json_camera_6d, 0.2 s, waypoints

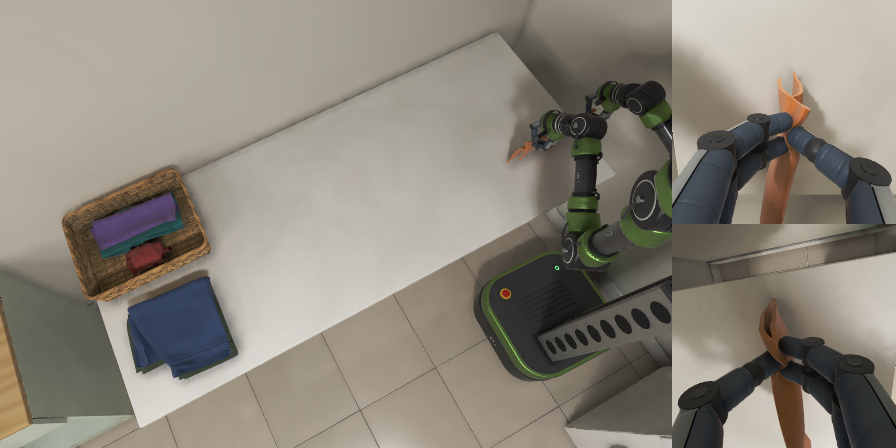R 843 -363 1591, -1 25 97, 41 89 -22, 0, tips 0 -10 144, 12 4 146, -12 3 146. L 654 -267 1560, -3 26 97, -52 -83 21, 0, tips 0 11 144, 12 -2 145, -12 -2 146. Base. Camera 1560, -3 -36 -93
{"right": {"position": [0.843, -0.363, 1.591], "rotation": [0.914, -0.390, 0.115, 0.406, 0.886, -0.223], "gripper": 0.000, "thumb": [0.000, -0.010, 0.144], "index": [0.012, 0.004, 0.146], "middle": [-0.012, 0.003, 0.146]}, "left": {"position": [0.654, -0.267, 1.560], "rotation": [-0.855, 0.494, -0.159, -0.518, -0.830, 0.206], "gripper": 0.000, "thumb": [0.000, 0.011, 0.144], "index": [0.012, -0.002, 0.145], "middle": [-0.012, -0.002, 0.146]}, "base": [0.000, 0.000, 0.000]}

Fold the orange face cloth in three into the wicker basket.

{"right": {"position": [0.831, -0.388, 1.569], "rotation": [0.914, -0.388, 0.120, 0.405, 0.895, -0.187], "gripper": 0.000, "thumb": [0.000, 0.018, 0.126], "index": [0.012, -0.018, 0.133], "middle": [-0.012, -0.019, 0.132]}, "left": {"position": [0.640, -0.293, 1.539], "rotation": [-0.859, 0.487, -0.156, -0.510, -0.843, 0.171], "gripper": 0.000, "thumb": [0.000, -0.017, 0.127], "index": [0.012, 0.020, 0.132], "middle": [-0.012, 0.021, 0.132]}, "base": [0.000, 0.000, 0.000]}
